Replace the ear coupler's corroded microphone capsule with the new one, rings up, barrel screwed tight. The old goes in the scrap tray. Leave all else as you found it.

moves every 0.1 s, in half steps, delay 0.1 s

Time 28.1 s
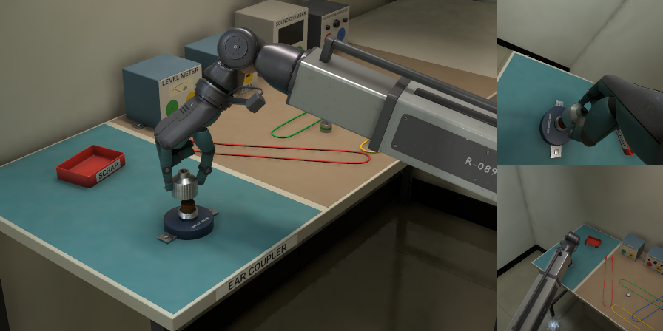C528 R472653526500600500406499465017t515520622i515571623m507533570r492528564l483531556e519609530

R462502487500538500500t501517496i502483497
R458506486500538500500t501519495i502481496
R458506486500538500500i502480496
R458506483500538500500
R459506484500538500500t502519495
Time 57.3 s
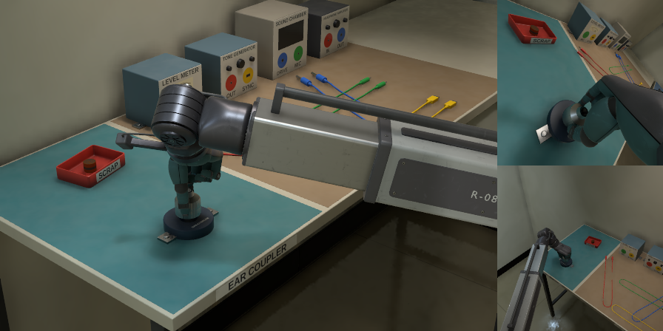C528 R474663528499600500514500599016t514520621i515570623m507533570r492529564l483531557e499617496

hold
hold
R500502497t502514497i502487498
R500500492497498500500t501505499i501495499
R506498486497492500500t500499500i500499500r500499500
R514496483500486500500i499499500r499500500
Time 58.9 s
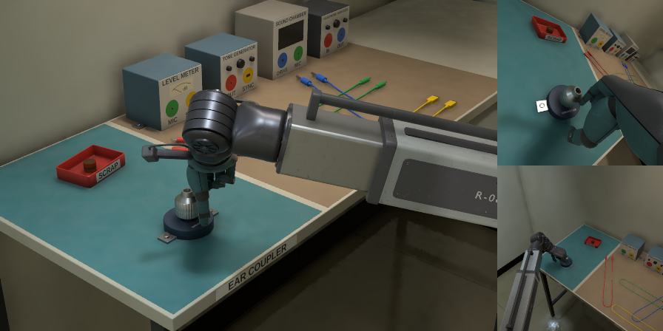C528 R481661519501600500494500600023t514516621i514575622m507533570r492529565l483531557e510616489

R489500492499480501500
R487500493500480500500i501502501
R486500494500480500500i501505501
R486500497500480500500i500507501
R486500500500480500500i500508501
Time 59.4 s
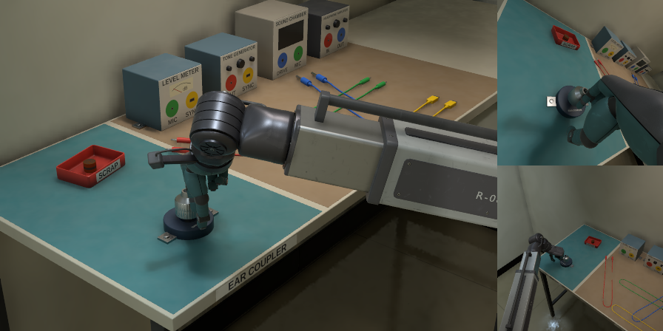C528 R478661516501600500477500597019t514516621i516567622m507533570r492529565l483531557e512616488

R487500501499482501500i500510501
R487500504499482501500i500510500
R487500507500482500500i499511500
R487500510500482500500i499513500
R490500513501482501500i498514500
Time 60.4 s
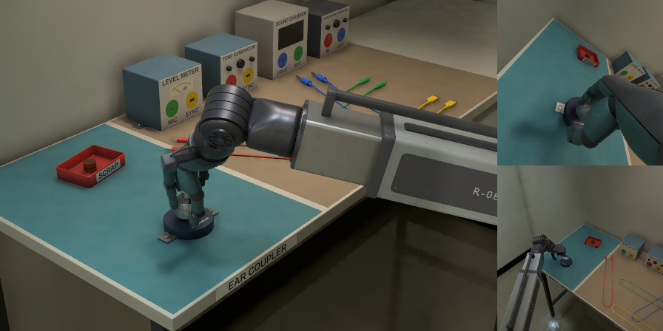C528 R473661518500600500446500584025t514516621i517579623m507533570r492529565l483531557e516616493

R508500520500484500500i496501499
R510500521500482500500i497497500
R513500521500482500500i498493500
R516500521500484500500i499491500
R518500518500484500500i499489500
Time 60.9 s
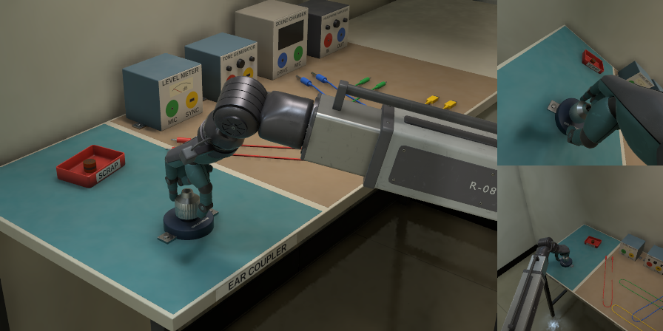C528 R475661523500600500432500574029t514516621i514587622m507533570r492529565l483531557e520616500

R520500517500484500500i500487500
R520500514500482500500i501485500
R520500514500482500500i502483500
R520500511500482500500i502482500
R521500507500482500500i502481500
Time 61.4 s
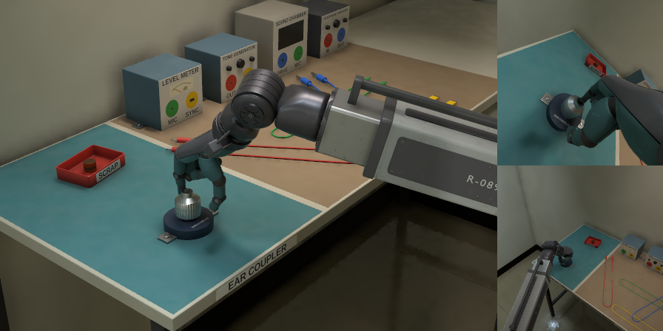C528 R479661527500600501422500562028t514516621i513584622m507533570r492529565l483531557e527616506

R520500503499482499500i502482500
R517500500499480499500i503482499
R513500496499480501500
R510502493499480501500
R510502493500480500500i501497499
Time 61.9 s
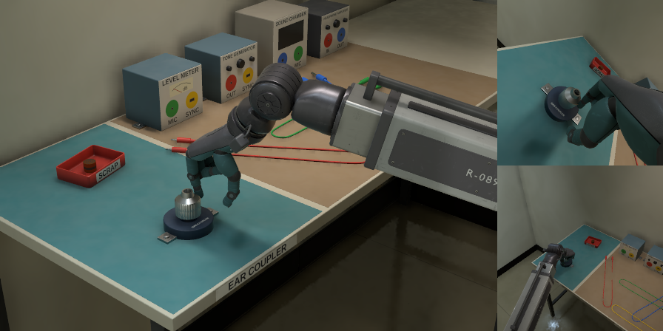C528 R484661529500600500413500549019t514516621i515567622m507533570r492529565l483531557e533617510

R507500493499480499500i501501500
R506500492499482499500i500505501
R503500492500482500500i499512501m500500504r500500503l500500503
R501500490500482500500i499514501
R500500489500482500500i499515501
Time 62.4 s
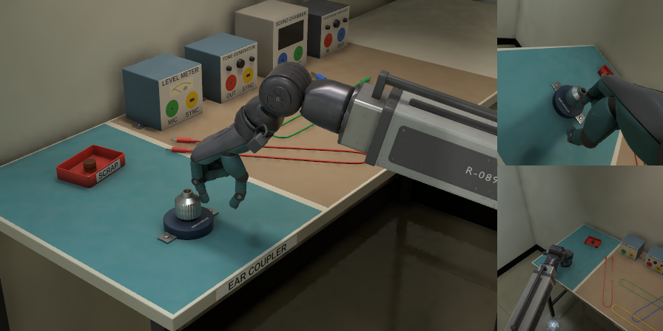C528 R486661526500600500406500533018t514516621i516566622m507533571r493529565l483531557e536617512

R496500487500482500500i499516501m500500502r500500501l500500502
R492500489500482500500i499516500
R489502492499480501500i499517500
R487502493499480501500i499519499
R486500494500482500500i499520499
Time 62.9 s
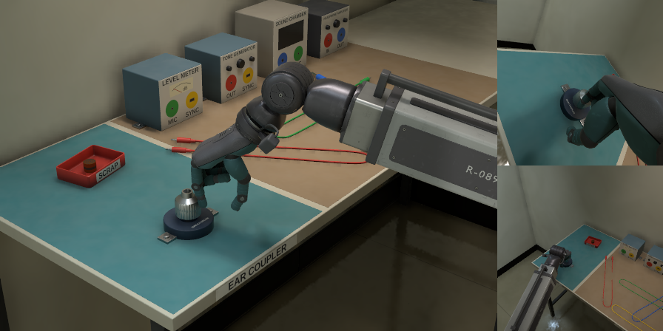C528 R486661523500600500402500517020t514516621i516569623m507533575r493529568l483531561e536617513

R484500499500482500500i499522499
R483502503500482500500i498522498
R484502507500484500500i497519498
R486500508500484500500i497512498
R486500511500484500500i497504499
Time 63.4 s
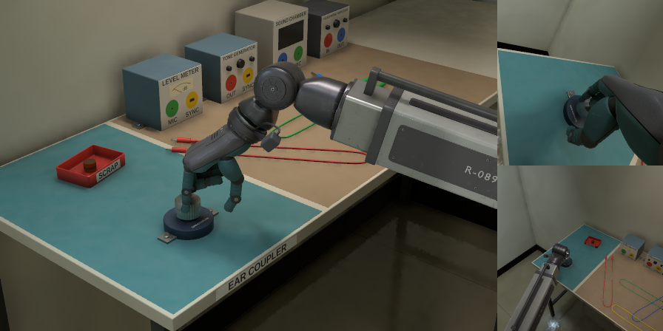C528 R482662521500600500400500500029t514516621i517588623m507533575r493529568l483531561e533617516

R486500514500484500500i497498500
R487500516499482499500i498494500
R489500517499482499500i500489501
R489502520500482500500i501488501
R492502523500482500500i500488501
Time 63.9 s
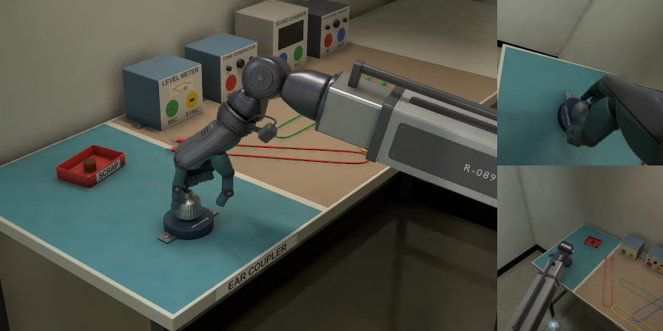C528 R479661524500600500401500484030t514516621i514588622m507533575r493529568l483531561e528616522

R494500525500484500500i500488500
R496500527500484500500i500487500
R496502527500484500500i500485500
R499500527500484500500i500483500
R503500525500482500500i501482500
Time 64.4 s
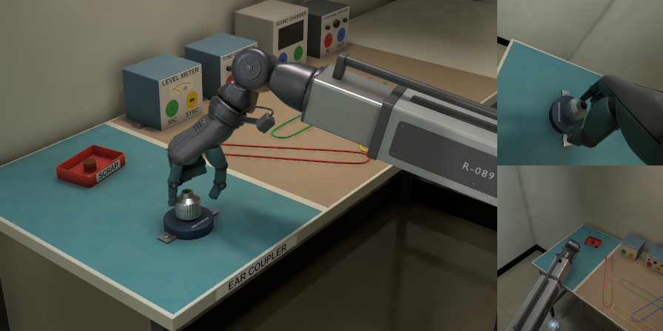C528 R477662529500600500405500468028t514516621i515586622m507533575r493529568l483531561e524616530

R504500521499482499500i502481500
R506500514i503481500
Ri503480499
R506502500500498500500i503482499
hold
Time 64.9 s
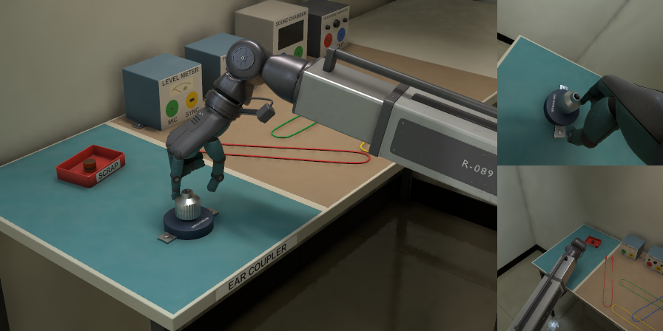C528 R476661534500600500409499459025t514516621i513580623m507533575r493529568l483531561e522616537

Ri503484499
hold
Ri503485499
Ri504486499
R510502499500498497500i504487499
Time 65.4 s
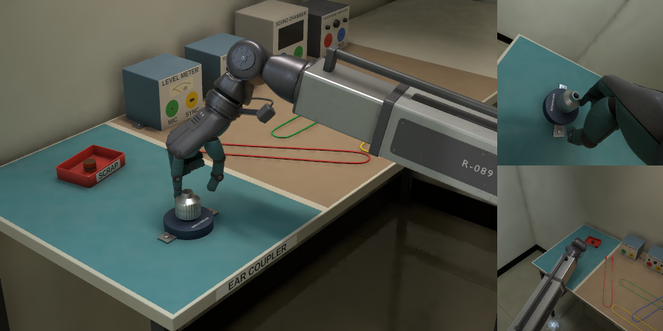C528 R476662534499600500409499459023t514516621i514576623m507533575r493529568l483531561e522616537

R514502503i504489499
R517502503i503491499
R516502501i502497500
R516500499i501503500
R517500497i501506501
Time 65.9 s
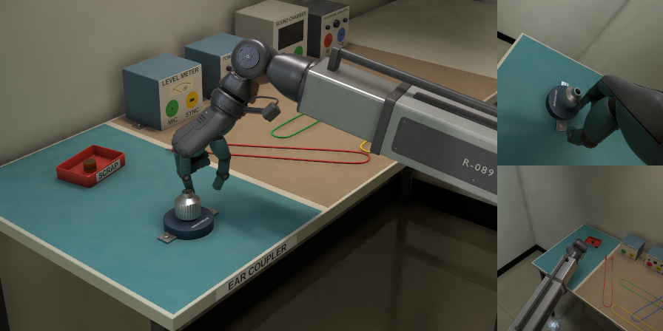C528 R479662536500600500409500458018t514516621i516565622m507533575r493529568l483531561e524616538

R517500494i501508501
R516500490i501509501
R514500486i500510500
R511500483i500511500
R510500482i500513500
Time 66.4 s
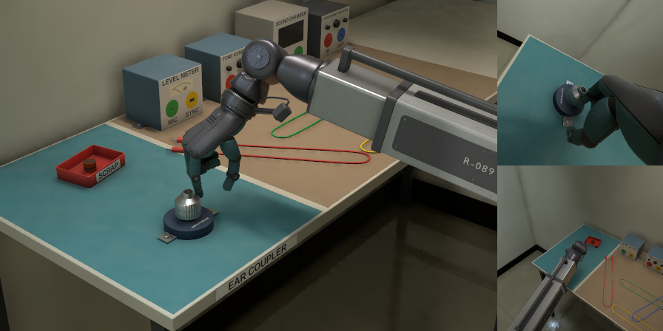C528 R483662535500600500409500458019t514516621i517568622m507533575r493529568l483531561e528616537

R507500479i500515501
R504502479i499516501
R500502477i499517500
R496502479i499518499
R492502480i498519499
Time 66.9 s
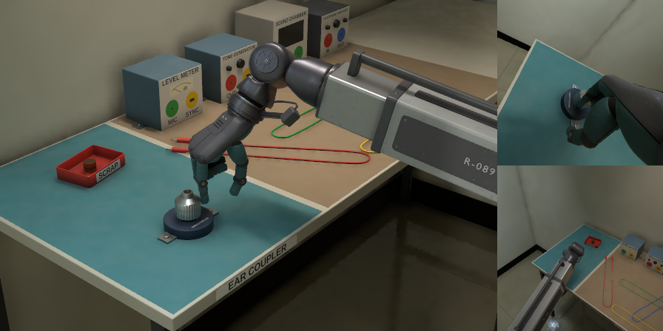C528 R486662530500600500409500458021t514516621i516570623m507533575r493529568l483531561e531616533

R487502484i498520498
R484502487i497521498
R483502492
R483500497i497512498
R483500500i496504498
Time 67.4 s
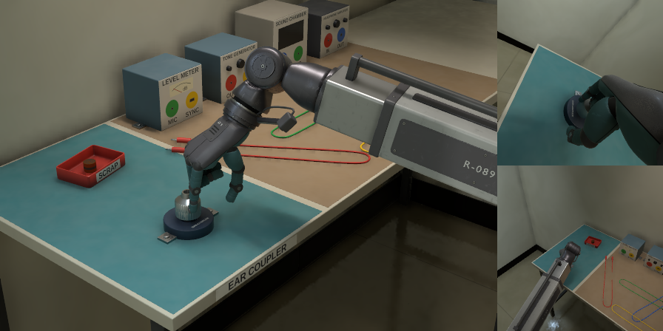C528 R484662525500600500410500457028t514516621i517584623m507533575r493529568l483531561e529617529

R483500503i497499499
R483500506i498495500
R483500508i499492501
R486500511i499491501
R487500516i500490501
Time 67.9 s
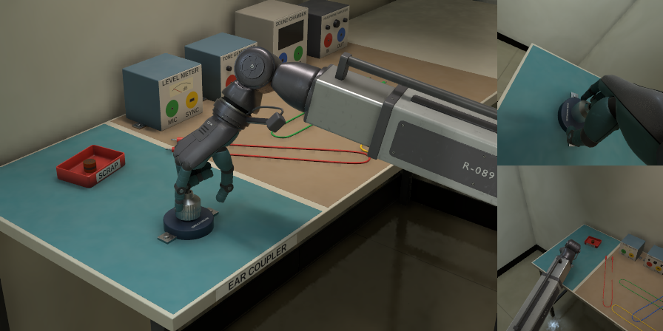C528 R480662526500600500410500457030t514516621i514589622m507533575r493529568l483531561e525616530

R489500520i500489501
R492502523i500487501
R494502523i500486501
R499500524i501484500
R503502523i502483500
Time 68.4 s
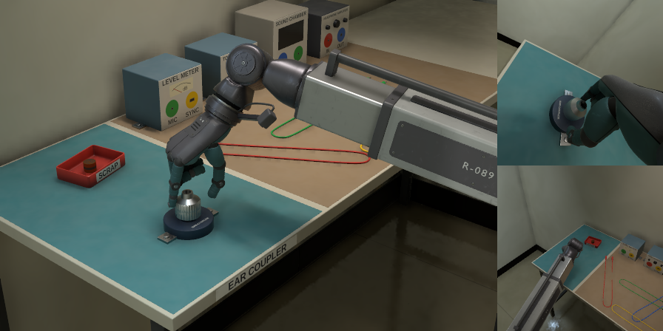C528 R477662530500600500410500457028t514516621i513586622m507533575r493529568l483531561e522616534

R507502521i502482500
R510502518i503482500
R513502516i503482499
R516502510i503483499
R517502506i503485499
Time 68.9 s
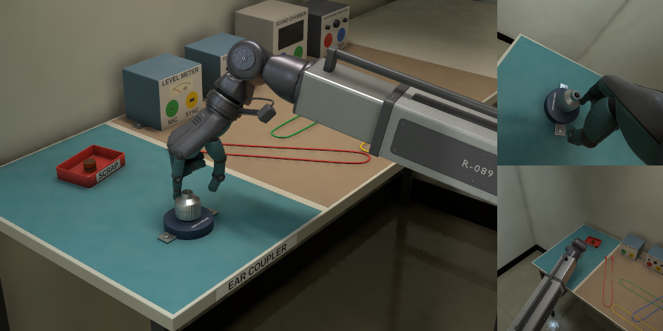C528 R477662535500600500409500458024t514516621i514578623m507533575r493529568l483531561e522616538

R518500501
R518500499i502497500
R517502497i501502501
R514502494i499509501m500501502r499500501l500500502
R514500492i498512501
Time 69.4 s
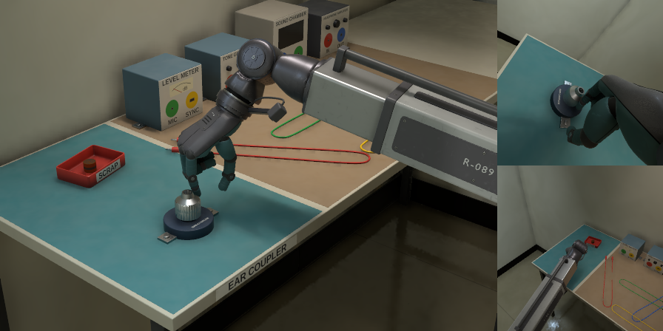C528 R482662535500600500409500458018t514516621i517565622m507533575r493529568l483531561e526616538

R513500487i498512500
R511500483i499513500
R507500479i500513500
R504500479i500515500
R501500479i500516500
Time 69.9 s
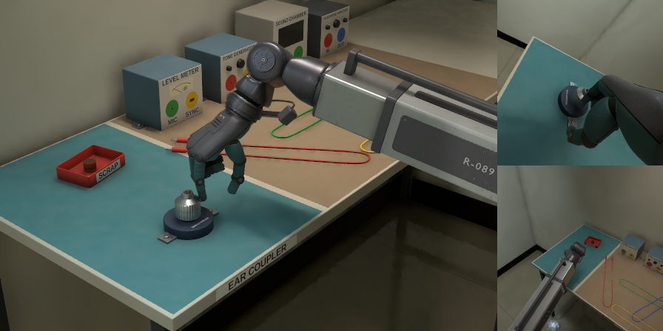C528 R485662532500600500409500458021t514516621i515570622m507534577r492529570l482531562e530617535

R496500479i500518500
R492500480i500519499
R489500483i499521499
R486500486i498521498
R483500492i498519498
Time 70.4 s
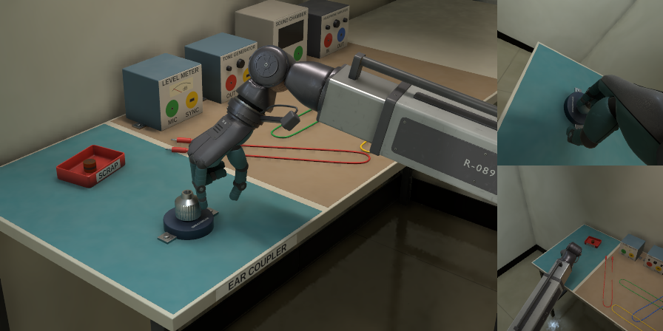C528 R486662527500600500410500457023t514516621i518575623m507534577r492529570l482531562e530617530

R483500497
R483500500i497506499
R482500501i497498500
R483500503i497494501
R480500503i498491501
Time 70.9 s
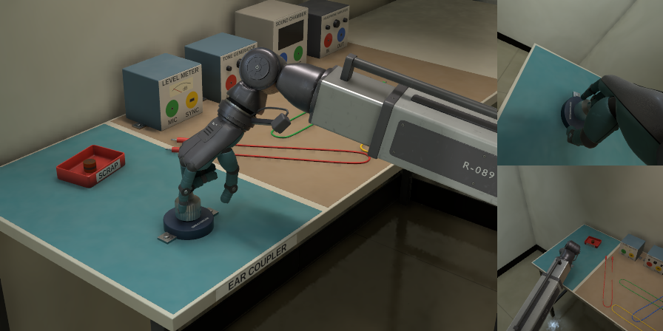C528 R482662525500600500409500458032t514516621i515592621m507534577r492529570l482531562e527617529

R473500496i499490501
R467502493i500490501
R473506507i501493501m500500501r500500501
R480510520t501500501i502497501m499501505r500501503l500501502
R492508517m499502507l500501504
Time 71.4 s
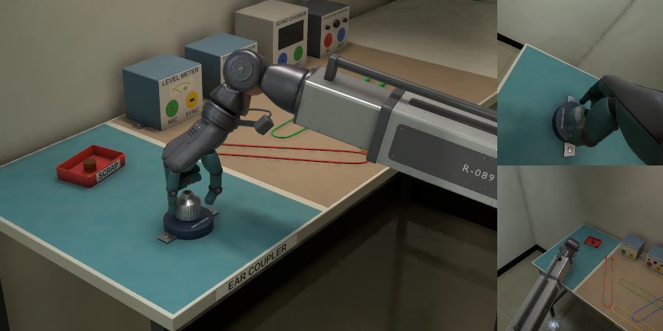C528 R475663525500600500409500458025t514516621i514579623m507534577r492529570l482531562e521617530

Rm499502507r500500504l500501504
Rm500501505r500501503l500500505
Rm500501503r500501503l500500504
Rm500501502r500501503l500501504
Ri499503500
Rt500503500i500503500
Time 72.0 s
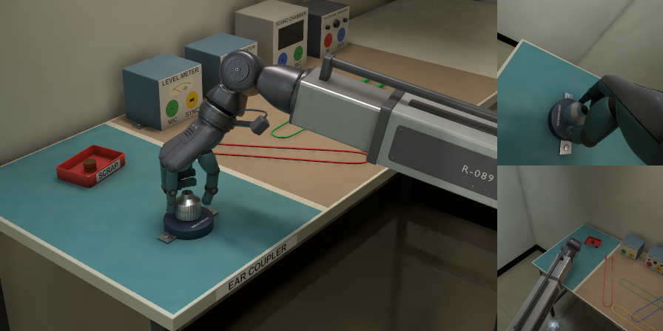C528 R474664527500600500409500458026t515516622i515579623m506536586r492531576l482532568e520618531

Rt500506500i500499500m500500501
Rt500510500i500494500
Rt500509500i500493500
Rt500498500i500494500
Rt500499499i500494499
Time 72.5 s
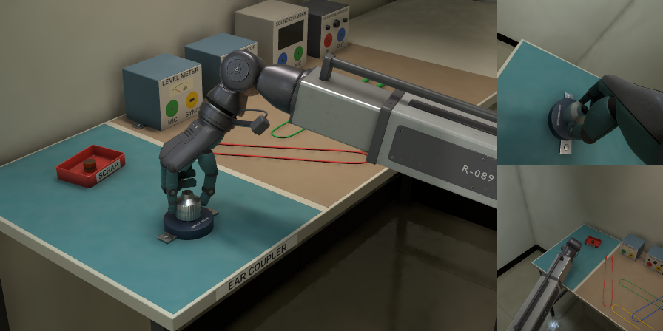C528 R474664527500600500409500458019t515522623i515576623m506536587r492531578l482533570e520618531

R499500501t501511497i501484498m500499498r500500498l501499499
Rt502522494i503474495m500498496r500499496l501499496
Rt503528491i505468492m500498496l502499496
Rm500498496r500499496l502499496
R501500501500514500500m500498496r500499496l502500496
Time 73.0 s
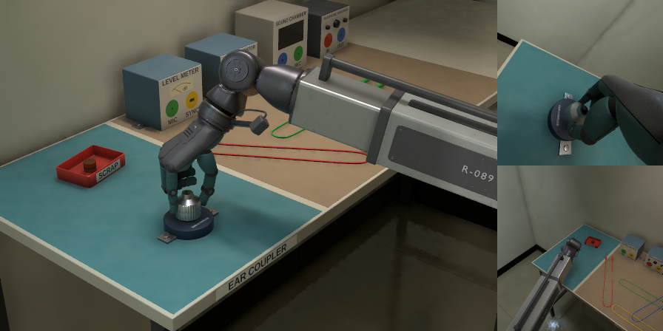C528 R474664527500600500409500458016t515523622i518572623m506534583r492530575l483531566e520618531

R500500500500538500500m500498496r500499496l501499496
R501500499500556500500t505526491m500499496r500499496l501499496
R500500500500560500500t508527491i498470491m500499496r500499496l500499496
R501500501500560500500t510527490m501499496r500499496
R501500501500560500500m501499496r500499496
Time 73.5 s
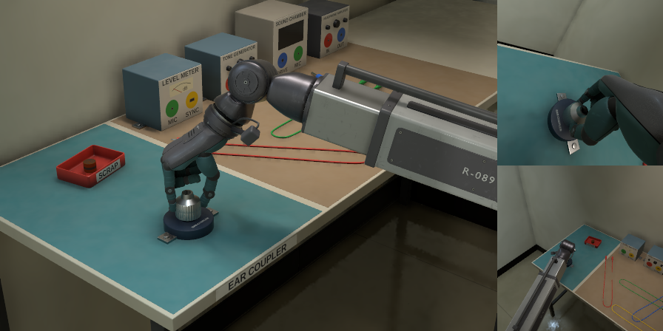C528 R474664527500600499400500496015t513522622i517572623m506532577r492529569l484530560e524618524

R501500501500560500500t507527490i504471492m500499496r500500496l500501498
R501500501500562500500
R500500503503562500500t506526491m500500497r500500497
R500500503503562500500
R501500501500562500500t508527491i503470492m500501498r500501497
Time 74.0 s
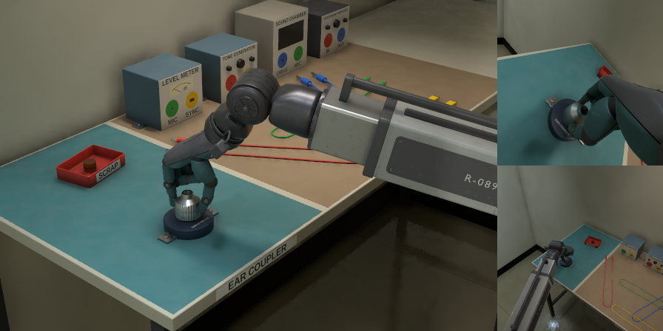C528 R474664527500600500412500547014t512522622i517572623m507531572r492528565l483531557e524618511

R501500501500562500500
R500500503500552500500t512527491m500501499
R500500503501538499500t514527490
R503500503500526497500t517527490r499500499
R500500503500498500500
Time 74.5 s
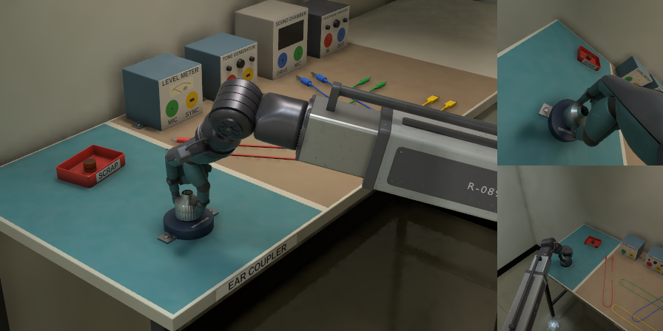C528 R474664527500600500440500580014t508523621i519571623m507532570r493529564l483531557e518618502

Rt518528490i500470491
hold
hold
Rt518529490i500471492
Rt514525492i500473493
Rt507511498i499490498
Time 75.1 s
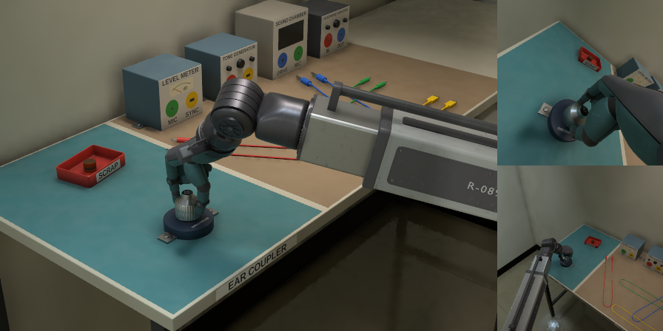C528 R474664527499600500436499577015t510522622i518571623m507532570r492529564l483531557e519618503

Rt499500500i502500500r501500500
R501500501500506500500t500499500r501500500
Ri501500500r499500500
R500500500500504500500t501499500i501500500r499500500
Rt501498500i500501500
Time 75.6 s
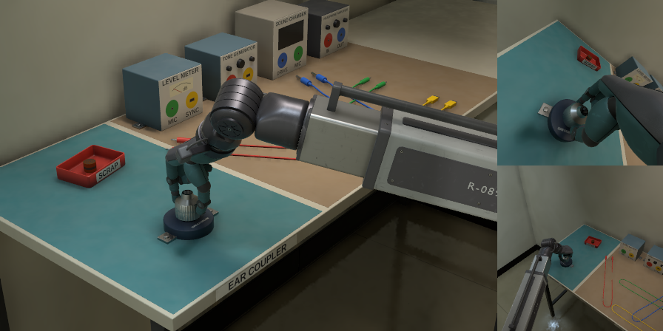C528 R474664527499600500438499578018t509520622i519573623m507532570r493529564l483531557e518618502

R499498501t502494500i499505500m500500504r500500502l500500502
R500494503500502500500t504492500i498510500m500502509r500501507l500500506
R500478503t504491500i497512499r500501505l500499507
R499460501500498500500t503491500i497511499m499503509l500501506
R504440499500494503500t502491500i498509498m499502508r499501503l500501504
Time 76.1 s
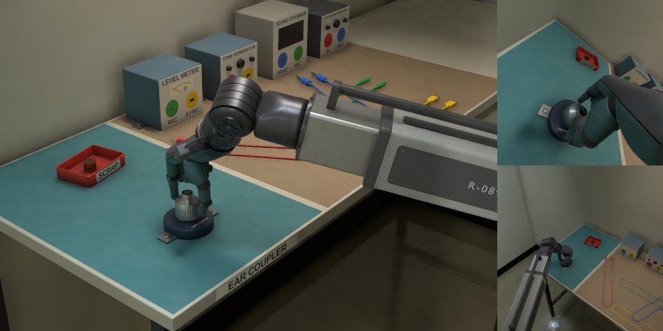C528 R474662527499600500439499579031t513512622i517583623m507534578r492529570l482530562e518617502

R513428499503492508500t501490500i499509498m499502507
R523424494506488517500t501491500i500508498m500501504r499501503l500501502
R530428493510486524500i500505499r500501503l500501502
R535432490511484528500r500501503l500501502
R533434490513484527500r500501503l500501502
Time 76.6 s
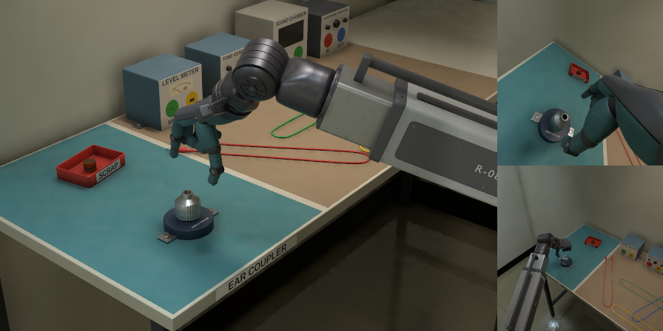C528 R478644526488599504433489574052t515499622i516596621m506536586r491531574l482532566e528605501

R527446493511488523500l500500504
R518460496507492518500r500500502
R510478499l500500501
R503492500501498504500l501500501
hold
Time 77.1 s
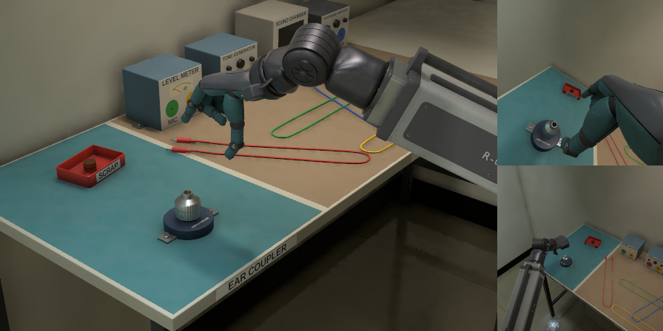C528 R483631524470595510430471565053t515498622i516597621m506536586r491532578l482532570e543601498

hold
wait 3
R499502501499500499500
hold
hold
hold
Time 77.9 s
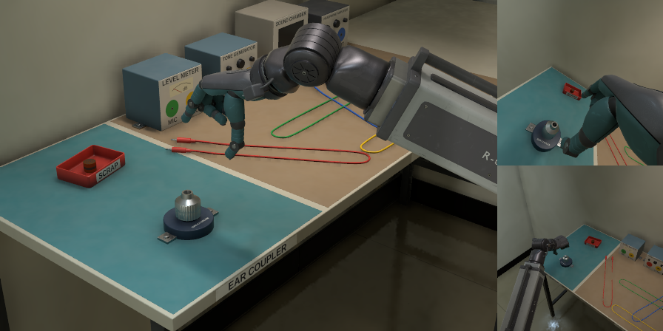C528 R483631524470595510430471565053t515498622i516597621m506536586r491532579l482532570e543602498

hold
hold
hold
hold
hold
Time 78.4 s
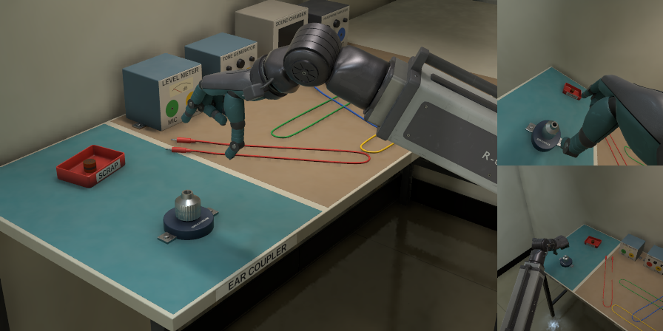C528 R483631524470595510430471565053t515498622i516597621m506536586r491532579l482532570e543602498

hold
hold
hold
hold
hold
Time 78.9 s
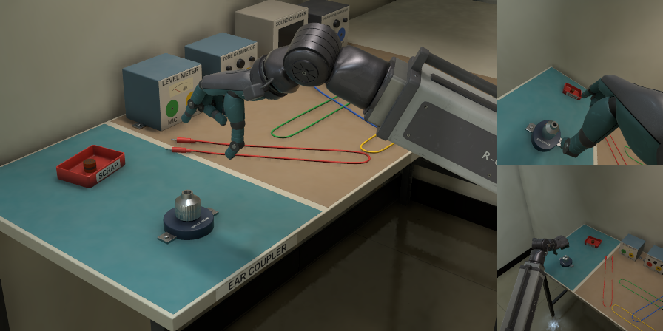C528 R483631524470595510430471565053t515498622i516597621m506536586r491532579l482532570e543602498

done
